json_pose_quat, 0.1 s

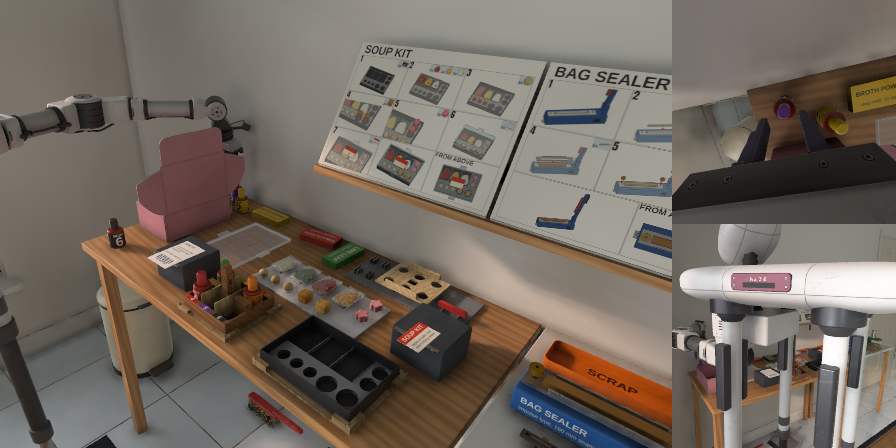R 867 -350 114, 19 -10 -98, -42 -91 1, 42. Base. Camera -474 -1083 660, 87 24 -44, 28 -96 3
{"arm": {"position": [0.867, -0.350, 0.114], "rotation": [0.029, 0.971, -0.212, 0.104], "gripper": 0.042}, "base": [0.000, 0.000, 0.000]}

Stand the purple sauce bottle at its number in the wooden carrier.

{"arm": {"position": [0.868, -0.350, 0.111]}}
